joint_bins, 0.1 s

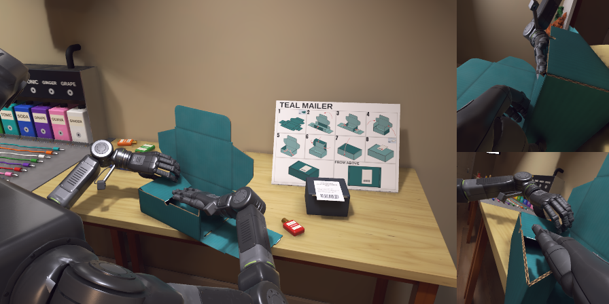R joints 53 16 -46 73 97 -60 -38, 517 58 17, -18 52 -84, 35 83 44, 27, tips 56 104 74, 27 141 100, 5 150 106, -17 145 97, -40 123 85. L joints 39 25 -2 82 85 -73 -93, 605 207 71, 64 -36 -68, 4 90 -44, 40, tips 15 -22 123, 21 -75 125, 4 -79 125, -13 -81 121, -28 -82 109. Torso joints 262. Base. Camera -130 -514 608, 76 51 -40, 55 -84 -2

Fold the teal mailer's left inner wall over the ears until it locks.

128 128 128 128 128 128 128 72 128 128 128 128 128 128 128 128 128 128 128 128 128 128 128 133 130 121 128 122 124 134 46 128 128 128 128 132 127 128 133 127 128 130 128 128 130 128 128 128 128 128
